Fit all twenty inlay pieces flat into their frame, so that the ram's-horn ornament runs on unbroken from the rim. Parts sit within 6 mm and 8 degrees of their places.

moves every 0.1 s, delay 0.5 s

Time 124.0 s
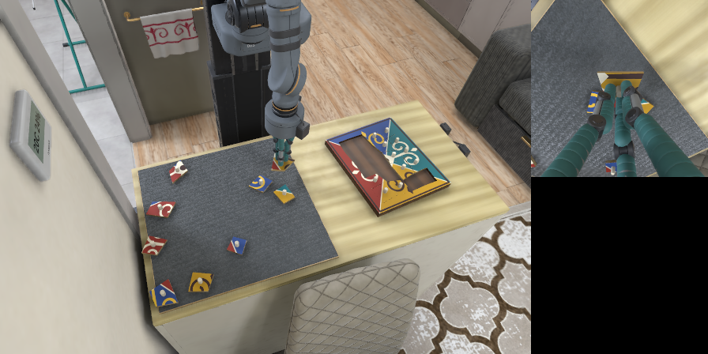C554 R517708419500600500597500526010e512582444

R566501498499519499500
R566504499499519499500
R564507498499518499500
R558511498499516499500
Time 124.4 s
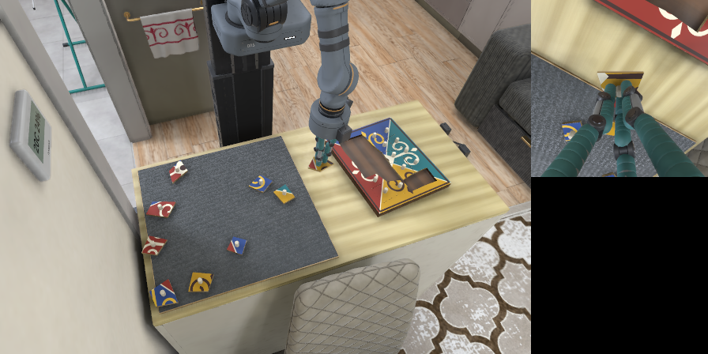C554 R546708419499600500600501498010e532586447

R548515498499514499500
R533516498499510499500
R518513498499505499500
R507509498
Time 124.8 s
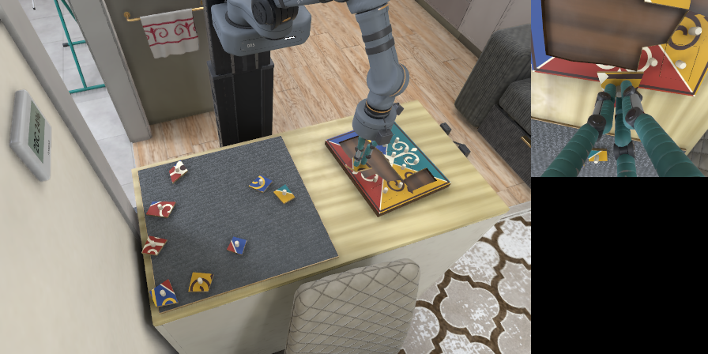C554 R575709419499600500595501469010e550596451

R501504499
R500501500500500499500
R500500500
hold
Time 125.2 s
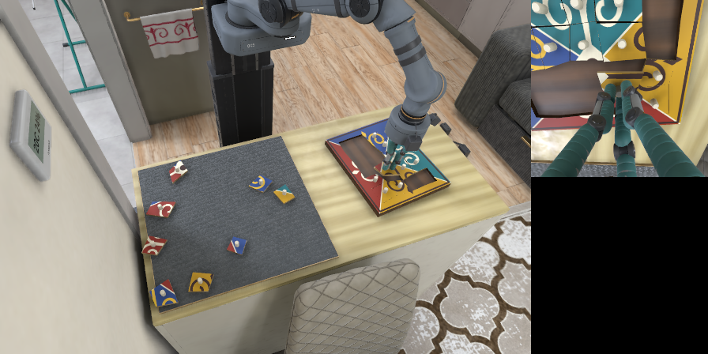C554 R593716418499600500588501452010e560608452

hold
R500500500500498500500
R500501499500493500500
R500501499500492500500
